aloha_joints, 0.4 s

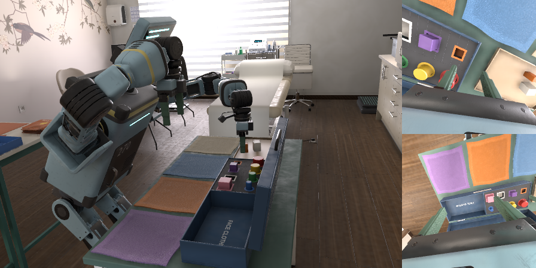R joints 158 42 -89 108 -53 106 -108, 390 -186 367, 0 0 -100, 0 100 0, 110. L joints 130 37 -100 96 -82 86 -112, 535 184 127, 0 -1 -100, -18 98 -1, 55. Torso joints 376. Base. Camera 796 -1159 654, -30 90 -32, 95 29 -7
[2.264, 0.650, -1.739, 1.682, -1.428, 1.495, -1.946, 0.50, 2.762, 0.741, -1.548, 1.893, -0.924, 1.845, -1.891, 1.00, 0.376, 0.000, 0.000, 0.000]

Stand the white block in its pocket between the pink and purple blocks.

[2.277, 0.813, -1.772, 1.677, -1.437, 1.498, -2.057, 0.50, 2.762, 0.740, -1.548, 1.893, -0.923, 1.846, -1.890, 1.00, 0.376, 0.000, 0.000, 0.000]
